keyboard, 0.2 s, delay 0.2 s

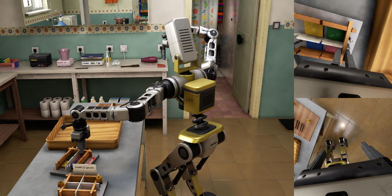R 151 467 2059, 0 100 0, 75 0 66, 110. L -351 775 1332, 0 100 0, 28 0 96, 14. Base. Camera 831, -1 35 94, 100 3 0

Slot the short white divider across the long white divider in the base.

L> d3 r23 w26 e3
